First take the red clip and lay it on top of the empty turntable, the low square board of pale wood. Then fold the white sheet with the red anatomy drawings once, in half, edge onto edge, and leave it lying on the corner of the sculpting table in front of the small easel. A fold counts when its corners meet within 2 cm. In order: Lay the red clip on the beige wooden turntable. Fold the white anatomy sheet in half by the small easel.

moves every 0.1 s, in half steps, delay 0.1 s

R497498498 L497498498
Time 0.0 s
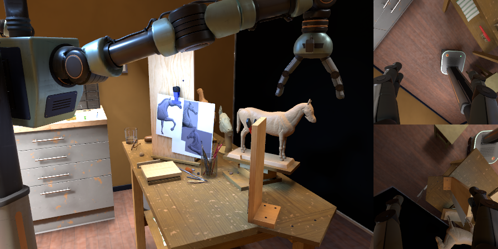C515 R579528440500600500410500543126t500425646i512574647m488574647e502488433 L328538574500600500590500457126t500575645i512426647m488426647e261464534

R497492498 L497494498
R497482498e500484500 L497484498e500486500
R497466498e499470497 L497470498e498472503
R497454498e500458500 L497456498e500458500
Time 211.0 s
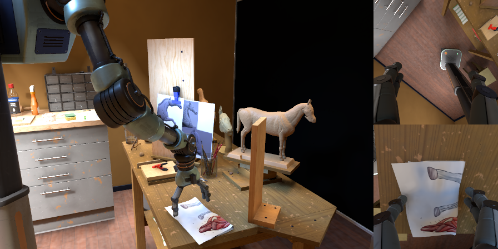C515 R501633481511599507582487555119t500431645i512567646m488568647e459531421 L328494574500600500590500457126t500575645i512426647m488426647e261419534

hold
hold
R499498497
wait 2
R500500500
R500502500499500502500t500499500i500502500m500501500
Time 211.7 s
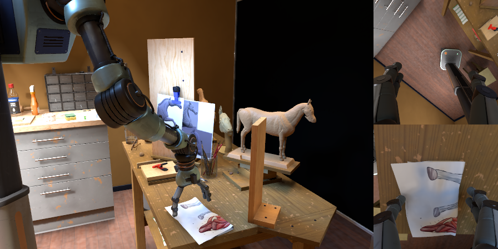C515 R501633481510599507582487555121t500430645i512569646m488569646e459531422 L328494574500600500590500457126t500575645i512426647m488426647e261419534

R498504499
R499506497498500503500t500498500i500502500m500502500
R501506498498500503500
R500506500498500503500
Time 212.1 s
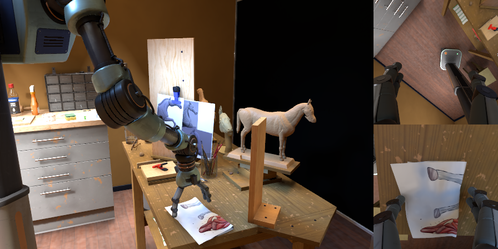C515 R501634481508599506583490555125t500428645i512571646m488570646e459532424 L328494574500600500590500457126t500575645i512426647m488426647e261419534

R498510499496500502500
R499512497496500502500
R500510500498500503500
R500512500498500503500
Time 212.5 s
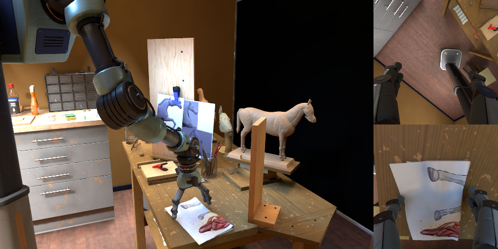C515 R501636481507600504583492556126t500428645i512571646m488571646e459533426 L328494574500600500590500457126t500575645i512426647m488426647e261419534

R500510500498500503500
R501508498
hold
R499502497500500500500
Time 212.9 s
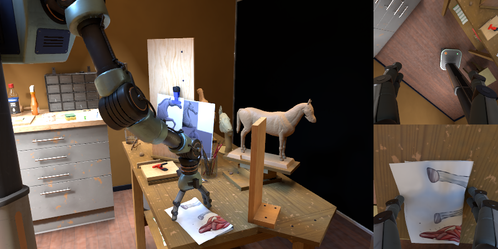C515 R502639481504600503583495556126t500427645i512571646m488571646e459534429 L328494574500600500590500457126t500575645i512426647m488426647e261419534

Rt500501501
hold
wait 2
Rt500503500i500499500m500499500
R498502496t500505501i500496501m500496501
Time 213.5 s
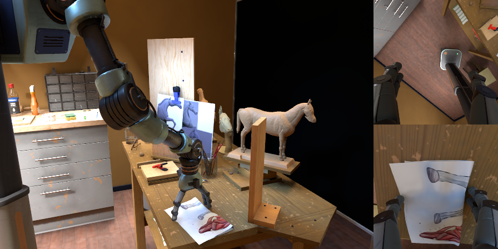C515 R502639481503600502583496556126t500428645i512571646m488571646e459534429 L328494574500600500590500457126t500575645i512426647m488426647e261419534

R496502495t500508502i500494502m500494502
R496502495t500510503i500492502m500492502
R496502495t500507502i500496501m500496501
R496502495t500509502i500494501m500495501
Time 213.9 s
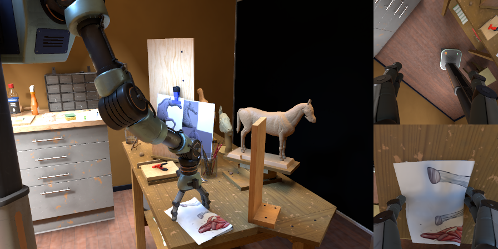C515 R501638481503600502583496556116t500432646i512565648m488564648e459534428 L327494574500600500590500457126t500575645i512426647m488426647e261419534

R496504495502500497500t500509502m500496501
R496504495i500495501
R496504495t500508501i500495500m500497500
R496504495m500497500
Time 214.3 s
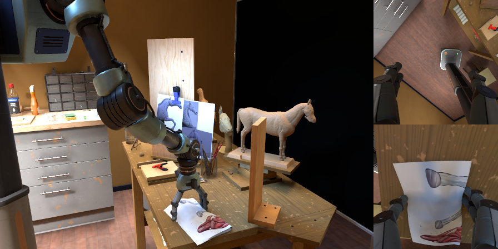C515 R500638480504600502583496556108t500436647i512562648m488561649e459534427 L327494574500600500590500457126t500575645i512426647m488426647e261419534

Rt500507501i500496500m500497500
R499504497t500507501i500496501m500497500
Rt500508500i500495500m500496499
hold
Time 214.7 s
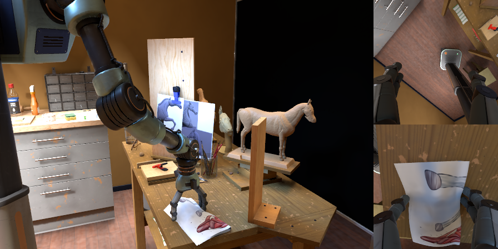C515 R499638480503600502583496556102t500439646i512559648m488557648e458534427 L327494574500600500590500457126t500575645i512426647m488426647e261419534

R501504498t500508501i500495500m500497500
Rt500509501i500495500m500496500
Rt500506501i500498500m500499500
Rt500505500m500500499
R503502499503500495500t500504500i500499499
